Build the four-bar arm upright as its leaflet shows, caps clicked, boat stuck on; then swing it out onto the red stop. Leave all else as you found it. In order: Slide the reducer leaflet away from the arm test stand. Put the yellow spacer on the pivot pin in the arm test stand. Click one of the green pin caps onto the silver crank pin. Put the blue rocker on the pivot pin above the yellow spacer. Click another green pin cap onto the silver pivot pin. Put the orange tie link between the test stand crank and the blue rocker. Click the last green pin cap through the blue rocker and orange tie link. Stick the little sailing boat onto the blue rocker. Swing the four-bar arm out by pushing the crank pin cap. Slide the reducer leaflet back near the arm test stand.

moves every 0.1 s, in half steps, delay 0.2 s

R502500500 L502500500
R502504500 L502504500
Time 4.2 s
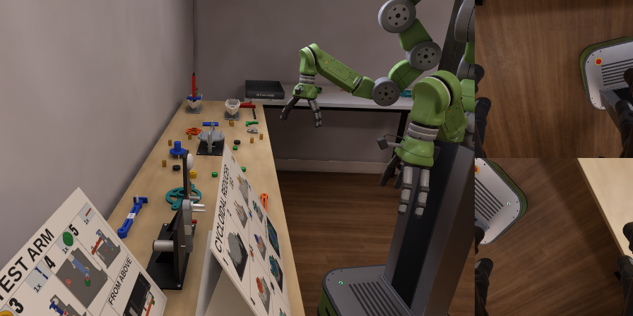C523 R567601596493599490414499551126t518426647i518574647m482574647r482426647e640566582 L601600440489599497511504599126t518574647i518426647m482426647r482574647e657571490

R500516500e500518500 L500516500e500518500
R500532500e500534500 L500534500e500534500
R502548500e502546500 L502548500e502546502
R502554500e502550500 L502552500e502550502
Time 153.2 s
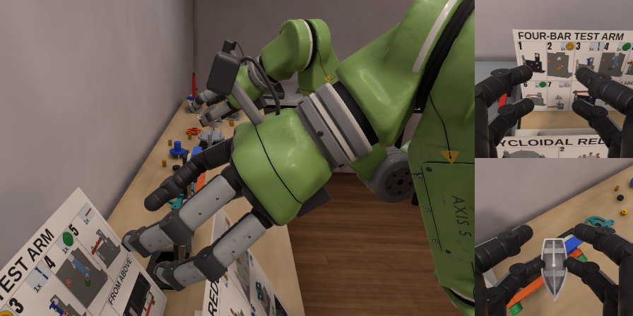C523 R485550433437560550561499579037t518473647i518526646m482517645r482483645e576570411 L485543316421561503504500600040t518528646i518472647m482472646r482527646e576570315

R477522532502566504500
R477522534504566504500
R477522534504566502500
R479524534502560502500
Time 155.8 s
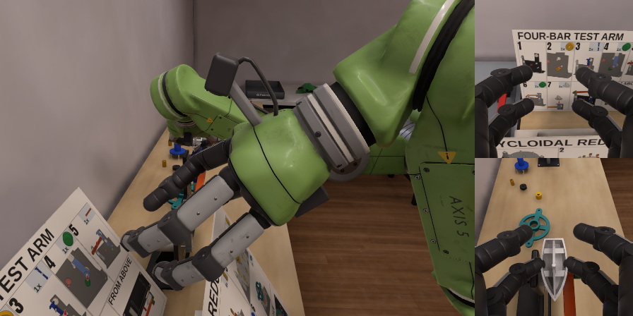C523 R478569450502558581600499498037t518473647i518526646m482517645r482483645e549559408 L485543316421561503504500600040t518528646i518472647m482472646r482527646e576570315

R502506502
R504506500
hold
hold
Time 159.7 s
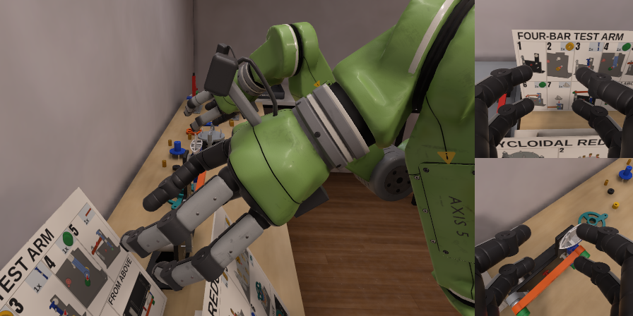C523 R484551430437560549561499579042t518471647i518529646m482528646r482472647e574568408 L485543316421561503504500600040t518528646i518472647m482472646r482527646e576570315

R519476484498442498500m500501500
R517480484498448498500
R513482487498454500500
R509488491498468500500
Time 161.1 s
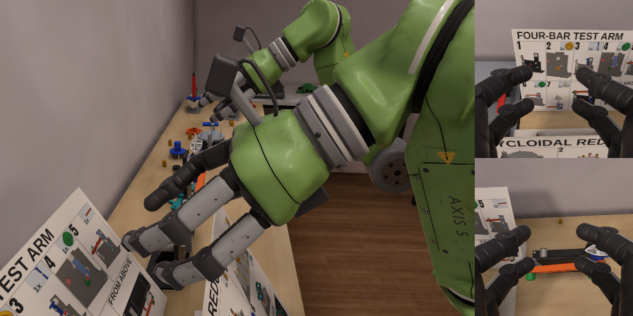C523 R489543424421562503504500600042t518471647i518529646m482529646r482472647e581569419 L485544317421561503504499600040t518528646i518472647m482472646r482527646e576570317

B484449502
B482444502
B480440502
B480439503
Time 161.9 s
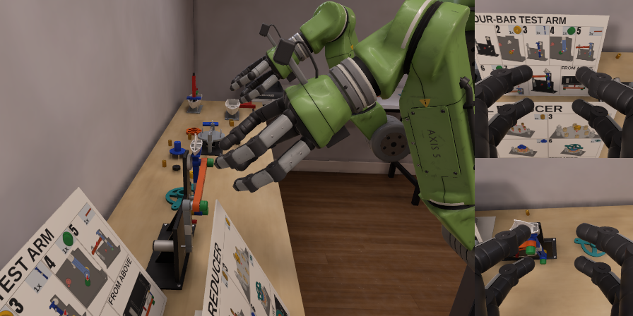C523 R504543466421562502503500600042t518471647i518529646m482529646r482472647e596569460 L502543358421561502503500600040t518528646i518472647m482472646r482527646e593570359

L499502494 B489464501
B492475501
B495487501
hold
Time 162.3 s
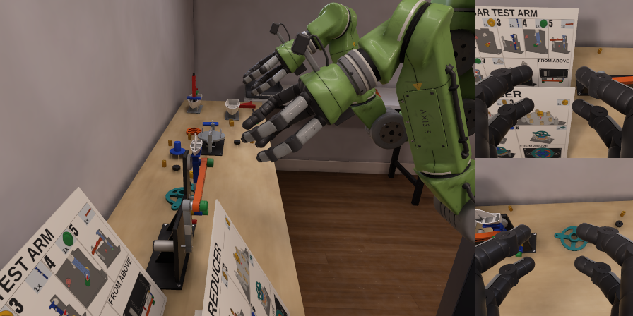C523 R511544486421562502502500600042t518471647i518529646m482529646r482472647e602569480 L509543378421561501502500600040t518528646i518472647m482472646r482527646e599570378

hold
hold
hold
hold
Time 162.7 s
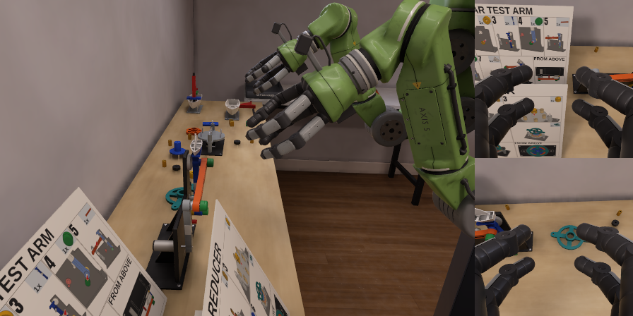C523 R512543487421562502502500600042t518471647i518529646m482529646r482472647e603569483 L510543380421561502502500600040t518528646i518472647m482472646r482527646e601570381

hold
hold
hold
hold
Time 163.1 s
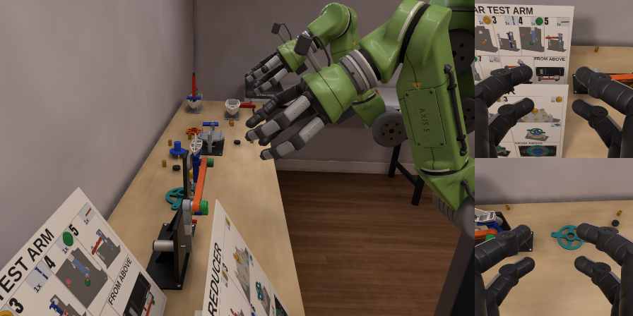C523 R512543488421562502502500600042t518471647i518529646m482529646r482472647e604569483 L510543380421561502502500600040t518528646i518472647m482472646r482527646e601570381

hold
R496512478500502504500t500501500i500499500m500499500
R492524455501502506500t500504499i500495499m500496499r500505499
R486536433501504508500t500501500i500499500m500499500r500501500
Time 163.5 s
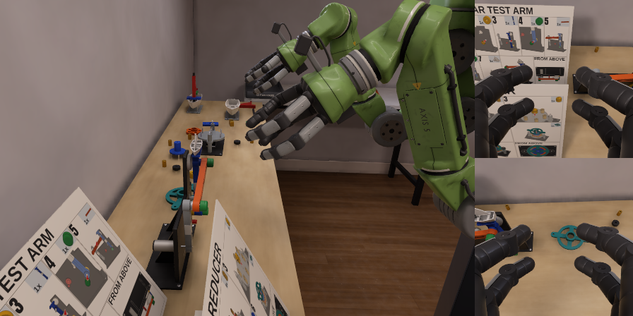C523 R512543487421562502502500600042t518471647i518529646m482529646r482472647e603569483 L510543380421561502502500600040t518528646i518472647m482472646r482527646e601570381

R483542421501504510500
R480546413501504512500m500501501
R480546411501506512500r500498500
R480548411501506512500r500499500
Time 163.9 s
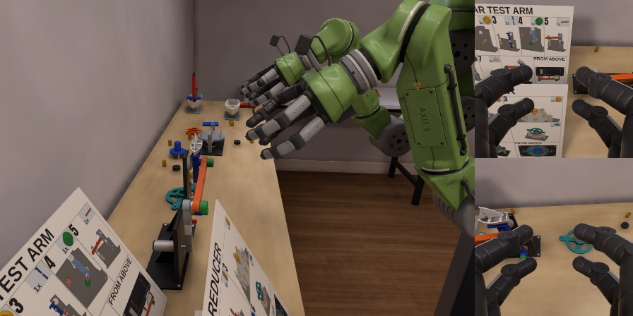C523 R508551475418557505505499600038t518473646i518527646m482527646r482474646e606575478 L510543380421561502502500600040t518528646i518472647m482472646r482527646e601570381

R480550411501504512500
R480550411499504514500
R480548411499504514500
R480548411501504512500
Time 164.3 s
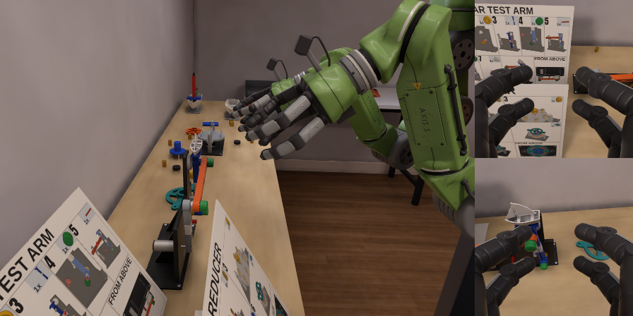C523 R503561456414551509510499600039t518473646i518528646m482528647r482472646e608582472 L510543380421561502502500600040t518528646i518472647m482472646r482527646e601570381

R480548411501504512500
R480548413501504512500
R480548413501504512500
R478548414501504512500
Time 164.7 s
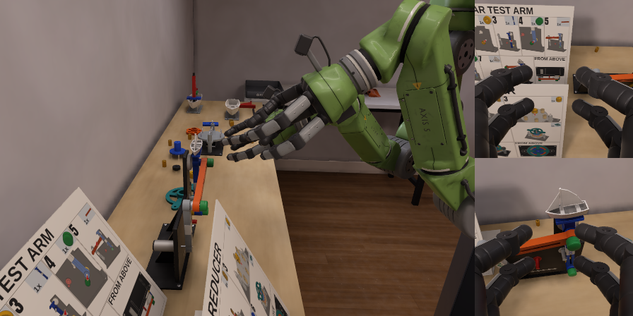C523 R498571437410543513514499599039t518473647i518528646m482528647r482472646e607586466 L510543380421561502502500600040t518528646i518472647m482472646r482527646e601570381

R478548416499504512500
R477546422499502510500
R476544434501502508500
R472538460501502506500
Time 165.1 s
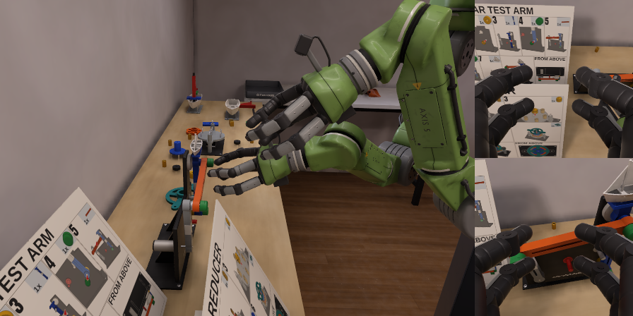C523 R493581419408535517518499598039t518473647i518528646m482528647r482472646e603586458 L510543380421561502502500600040t518528646i518472647m482472646r482527646e601570381

R472528484
R481510512
R495494529
R502488540
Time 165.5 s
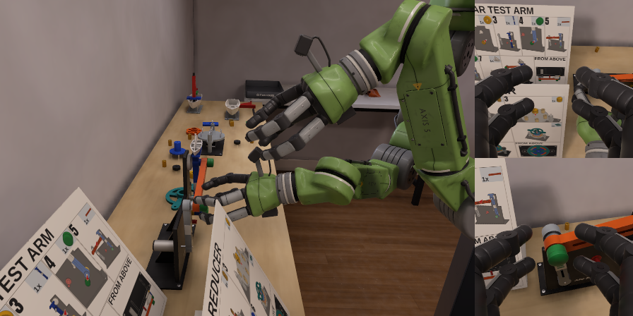C523 R487590408407530519520499598039t518473647i518528646m482528647r482472646e599585451 L510543380421561502502500600040t518528646i518472647m482472646r482527646e601570381

R502488546
R502492548
R500496548
R500498548500500500500
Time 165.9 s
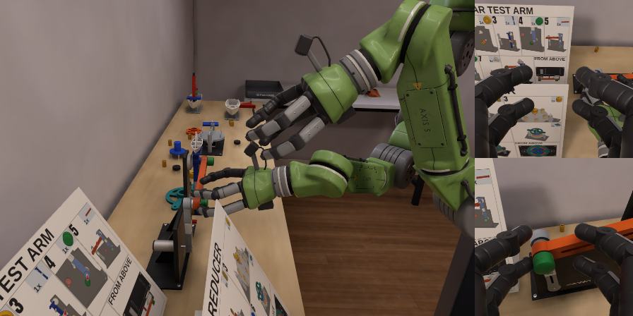C523 R486588415407531518519500598039t518473647i518528646m482528647r482471647e600586455 L510543380421561502502500600040t518528646i518472647m482472646r482527646e601570381

R502502548
R502506546r500502500
R502508546
R502512544
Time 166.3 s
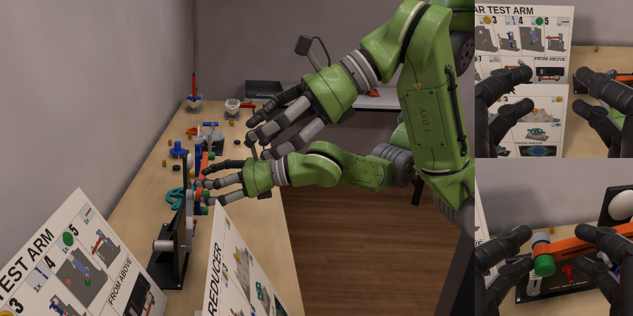C523 R486588425407531518519500598039t518473647i518528646m482528647r482471647e603588461 L510543380421561502502500600040t518528646i518472647m482472646r482527646e601570381

R502516544
R502518540
R502522540
R501522536r500500499
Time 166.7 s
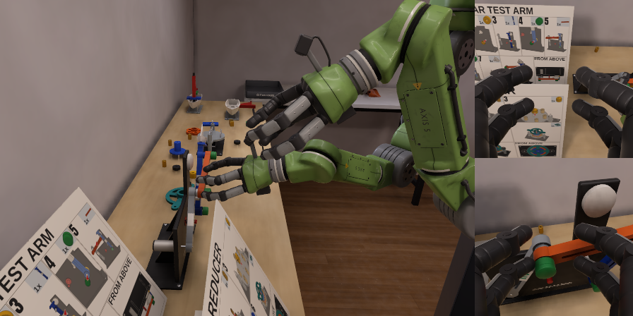C523 R486591434407531518519500598039t518473647i518528646m482528647r482472647e606591466 L510543380421561502502500600040t518528646i518472647m482472646r482527646e601570381

R503524532r500499500
R502522526r500499500
R502520520
R501514514
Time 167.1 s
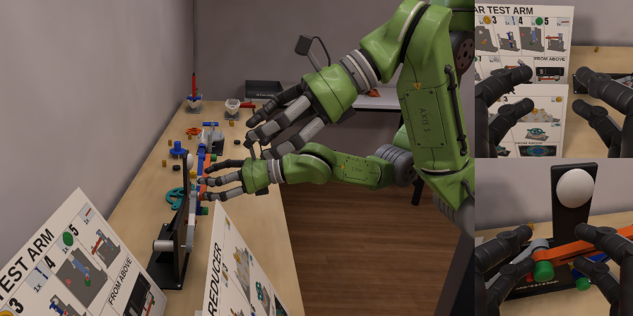C523 R486596442407531518519500598039t518473647i518528646m482528647r482472646e609593469 L510543380421561502502500600040t518528646i518472647m482472646r482527646e601570381

R503510512
R503506508
hold
hold
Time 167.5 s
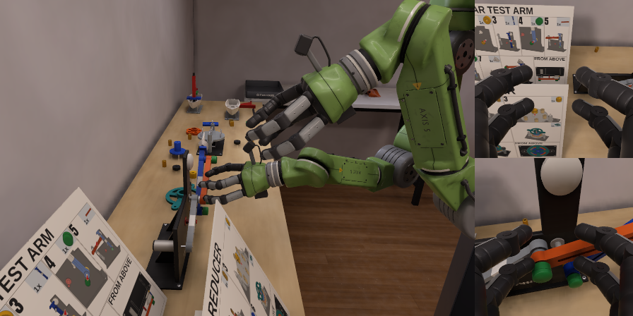C523 R486600445407531518519500598039t518473647i518528646m482528647r482472646e611594471 L510543380421561502502500600040t518528646i518472647m482472646r482527646e601570381

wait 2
R502500502
R502502504
R502502504
hold
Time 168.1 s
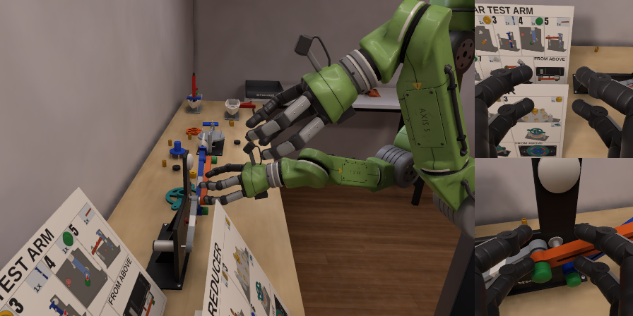C523 R486600445407531518519500598039t518473647i518528646m482528647r482472646e611594471 L510543380421561502502500600040t518528646i518472647m482472646r482527646e601570381

Rr500501500
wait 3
R522484498r500502500
R544466496
R555446507500498498500r500501500
R554432523499496494500
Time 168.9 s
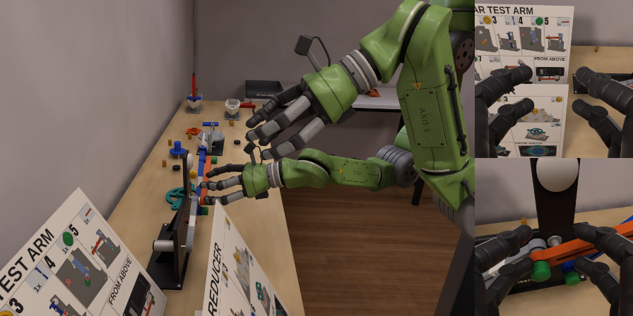C523 R487600446407531518519500598039t518473647i518528646m482528647r482472647e612594472 L510543380421561502502500600040t518528646i518472647m482472646r482527646e601570381

R544422544499496488500
R534420561499494486500r500499500
R526420568499494484500
R525420570499494484500
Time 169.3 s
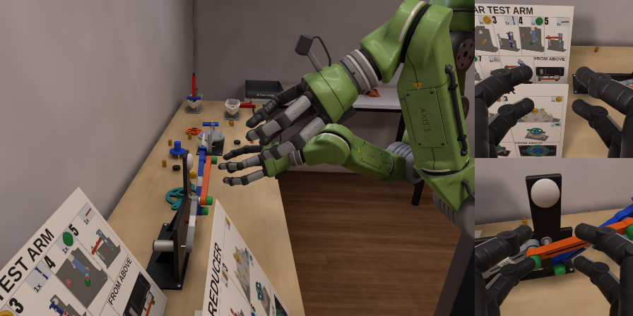C523 R498587450408535515516500599039t518473647i518528646m482528647r482473647e619592476 L510543380421561502502500600040t518528646i518472647m482472646r482527646e601570381

R526418568499494484500
R528418568499494484500
R528418568499494484500
R526420568499494484500
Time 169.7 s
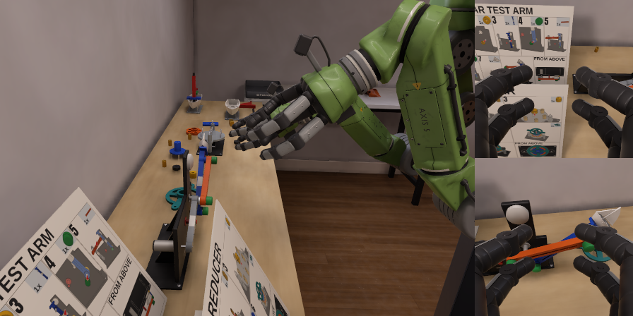C523 R504570464412546510511499599039t518473647i518528646m482528647r482472647e619586478 L510543380421561502502500600040t518528646i518472647m482472646r482527646e601570381

R524422568499494484500
R524426564499494484500
R523436556499494486500e453454516
R518448543499496490500e453468516
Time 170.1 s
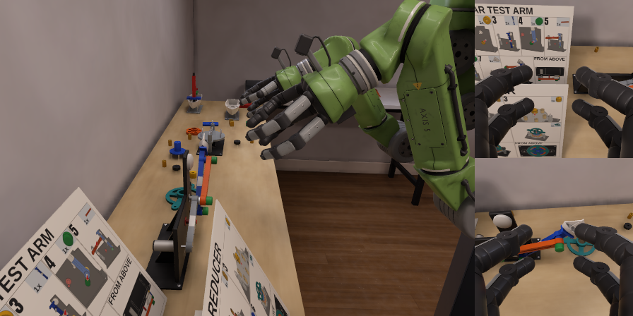C523 R509554478417555505506500600039t518473647i518528646m482528647r482472647e612577479 L510543380421561502502500600040t518528646i518472647m482472646r482527646e601570381

R510470525e469482511
R505488508502500498500
hold
hold
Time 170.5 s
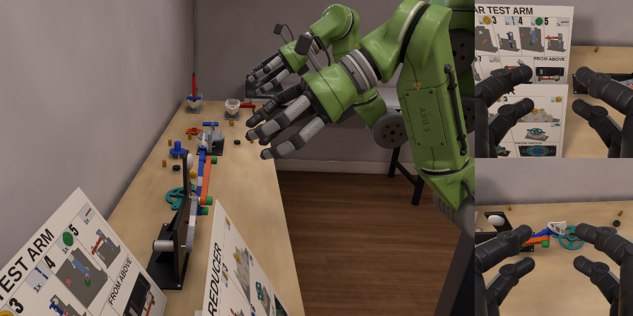C523 R513543487421561501502501600039t518473647i518528646m482528647r482472647e604570483 L510543380421561502502500600040t518528646i518472647m482472646r482527646e601570381

hold
hold
R502500502
hold
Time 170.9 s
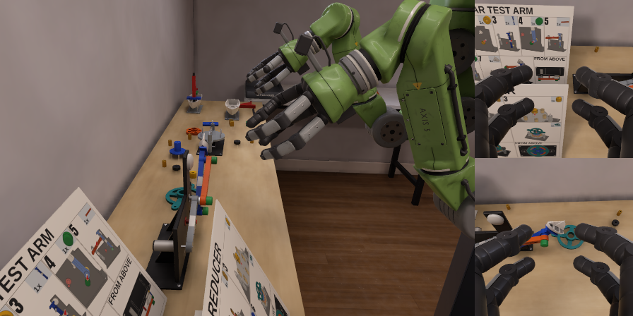C523 R513543487421561502502500600039t518473647i518528646m482528647r482472647e604569483 L510543380421561502502500600040t518528646i518472647m482472646r482527646e601570381

hold
R502500500
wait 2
R502498500 B500498500
B501494500
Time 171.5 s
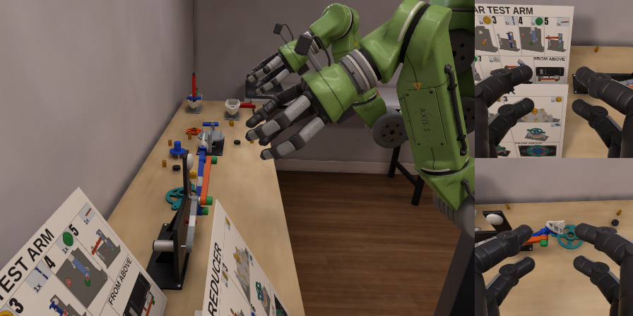C523 R513544487421561502502500600039t518473647i518528646m482528647r482472647e604570483 L510543380421561502502500600040t518528646i518472647m482472646r482527646e601570381

B503487500
B505480500
B506473500
B507467500
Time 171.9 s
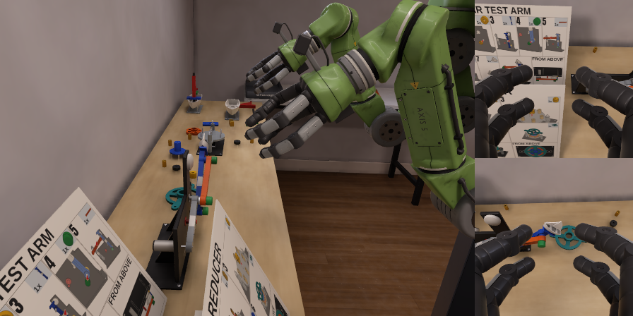C523 R512543489421561502502499600039t518473647i518528646m482528647r482472647e603570485 L510543383421561502502499600040t518528646i518472647m482472646r482527646e601570383

B509461500
B510455500
B511450501
B512446501
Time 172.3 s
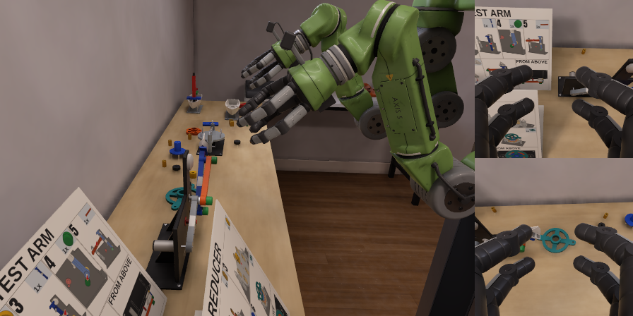C523 R509543505421561502502500600039t518473647i518528646m482528647r482472647e601570499 L507543398421561502502500600040t518528646i518472647m482472646r482527646e598570397

B513442500
B514438500
B515435500
B515434500
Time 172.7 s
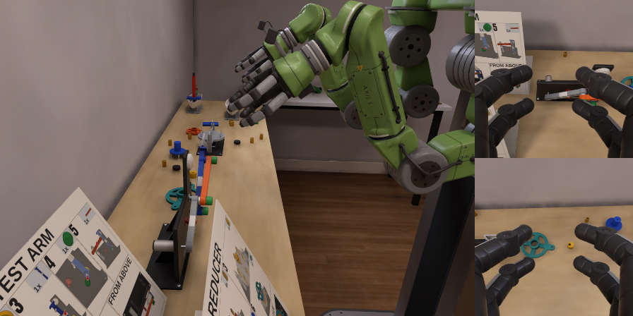C523 R504543529421561502502500600039t518473647i518528646m482528647r482472647e596570521 L502543422421561502502500600040t518528646i518472647m482472646r482527646e593570420

B515432500
B515431501
B515432501
B515433500
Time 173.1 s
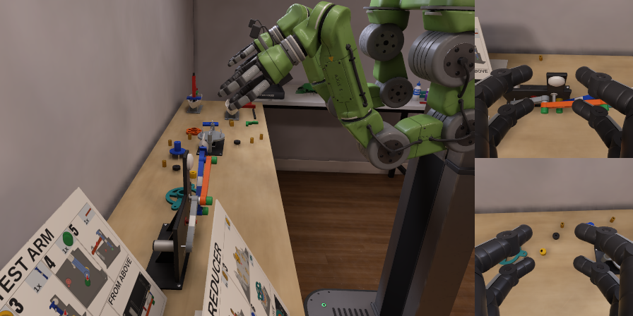C523 R498544557421561502502500600039t518473647i518528646m482528647r482472647e590570550 L496543451421561502502500600040t518528646i518472647m482472646r482527646e588570448

B515435500
B514437500
B514440500
B513443500
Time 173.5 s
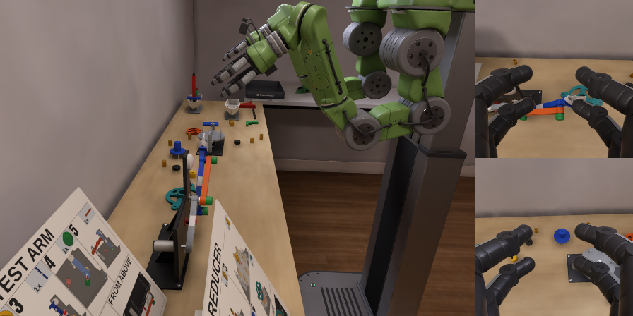C523 R493544586421561502502500600039t518473647i518528646m482528647r482472647e585570578 L491543479421561501502500600040t518528646i518472647m482472646r482527646e582570477

B512447501
B510452501
B509458500
B508464500
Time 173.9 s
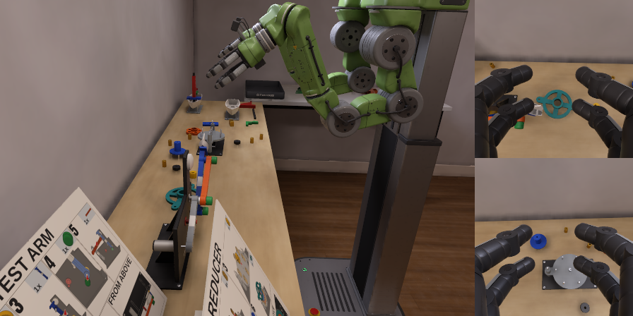C523 R488544610421561501502500600039t518473647i518528646m482528647r482472647e579570603 L486543503421561501501500600040t518528646i518472647m482472646r482527646e577570501

B507470500
B505476500
B504483500
B503490500
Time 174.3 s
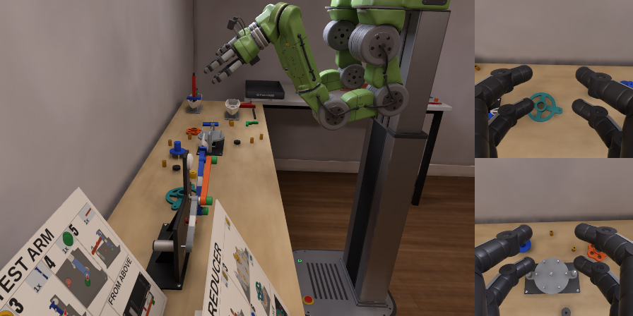C523 R485544624421561501502500600039t518473647i518528646m482528647r482472647e576570619 L483543518421561501501500600040t518528646i518472647m482472646r482527646e574570517

hold
hold
hold
hold
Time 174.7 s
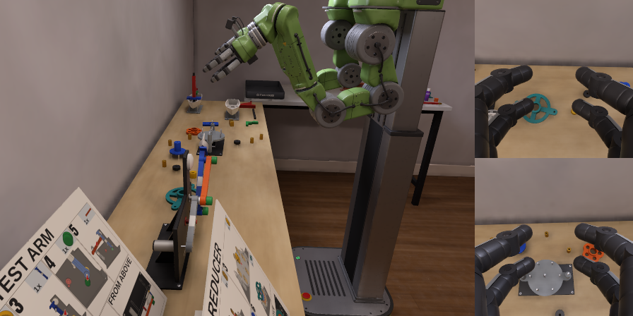C523 R484544628421561501502500600039t518473647i518528646m482528647r482472647e575570624 L482543521421561501501500600040t518528646i518472647m482472646r482527646e573570522

hold
hold
L508512483500484496500i500501500
L514528460499468494500t500495499i500508498m500507499r500493498
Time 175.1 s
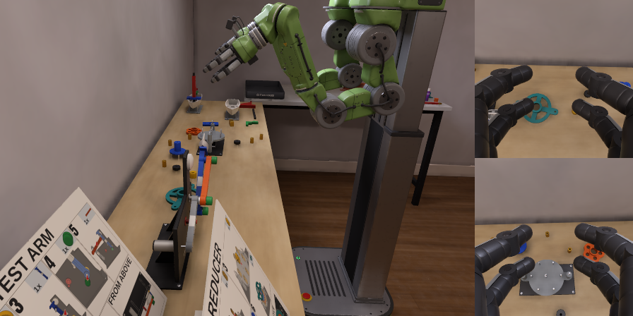C523 R484543627421561502502500600039t518473647i518528646m482528647r482472647e575570624 L482543521421561501502500600040t518528646i518472647m482472646r482527646e573570522

L521540442497454490500t500498500i500502500m500501500r500499500
L524546430495446488500t500495499i500507499m500507499r500493499
L525552423493442489500t500501501i500498501m500499501r500502501
L525556419489440491500
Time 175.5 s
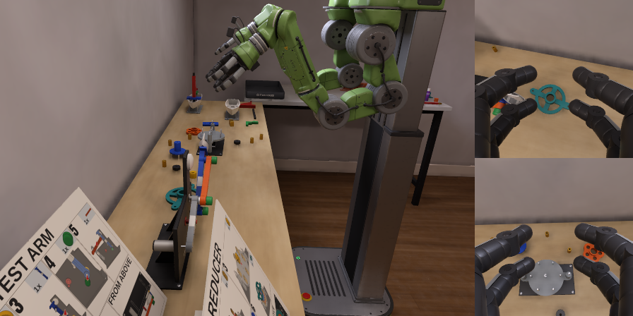C523 R484544628421561502502500600039t518473647i518528646m482528647r482472647e575570624 L485550511426565481477501597033t518525646i518476646m482475646r482524646e576571523

L525558419485442491500m500497501
L526558417483444492500t500501500
L526560415481448492500
L526560415477450494500
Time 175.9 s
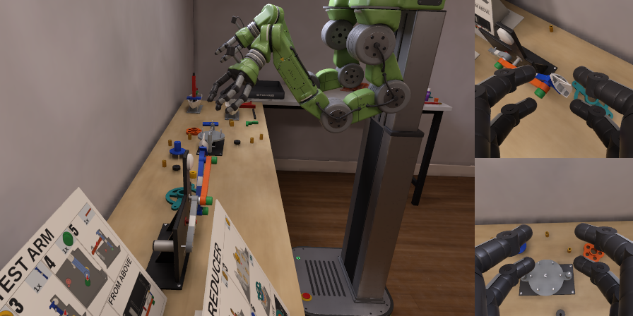C523 R484544628421561502502500600039t518473647i518528646m482528647r482472647e575570624 L490562493445567449440511579035t518526647i518475647m482475647r482525646e579574524

L526558417473454494500
L524558417471460495500
L524560415469464495500
L526562415467468495500
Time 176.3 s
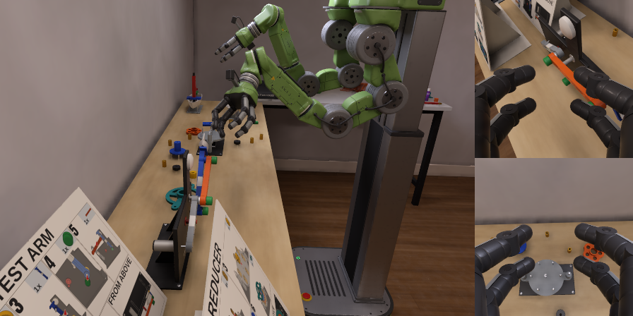C523 R484544628421561502502500600039t518473647i518528646m482528647r482472647e575570624 L496574475470558424418525551035t518526647i518474647m482474647r482526646e580579523

L526562415467472495500
L526560415467476495500
L528560415465482495500
L528562415465488493500
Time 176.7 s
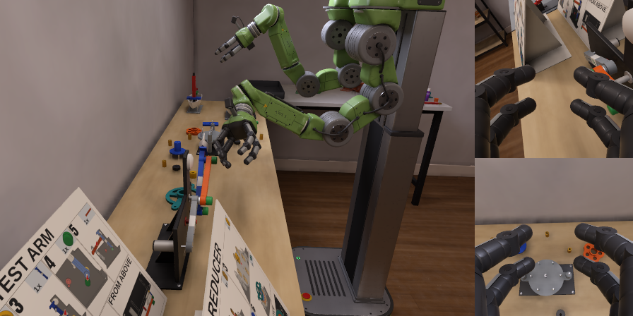C523 R484544628421561502502500600039t518473647i518528646m482528647r482472647e575570624 L501587456491540409410537525035t518526647i518474647m482474647r482526646e580585522

L528562415467494493500
L528560413469496493500
L528556411471500491500
L524550407475504492500
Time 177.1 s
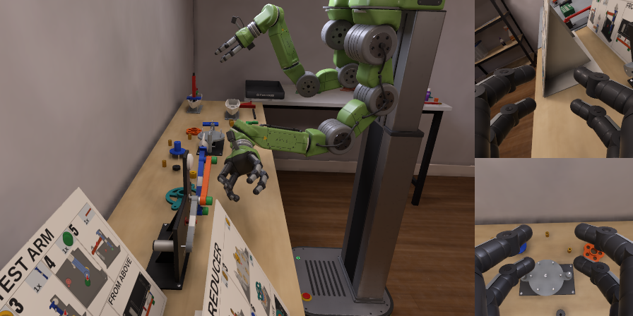C523 R484544628421561502502500600039t518473647i518528646m482528647r482472647e575570624 L507599438500517401411545507035t518526647i518474647m482474647r482526646e581590519

L515532400484504496500
L506512395
L500498396498502498500
L499496402
